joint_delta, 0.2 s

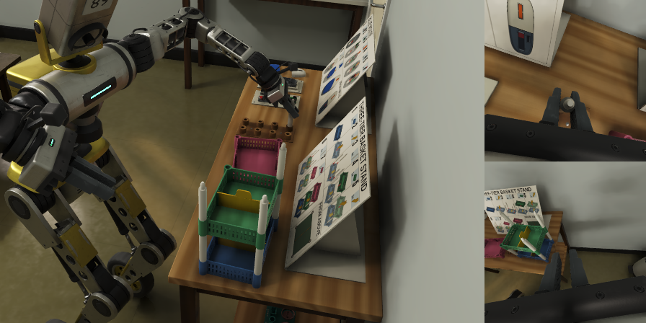R joints 4 114 20 93 -44 64 -23, 456 -367 406, 63 43 -64, 56 -83 0, 15. L joints 101 96 -113 110 -125 50 51, 438 523 76, 59 25 -77, 40 -92 0, 16. Torso joints 327. Base. Camera 909 -804 920, -35 72 -60, 88 47 4

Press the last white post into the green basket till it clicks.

R500500500500500500500500 L509505521505519524481484
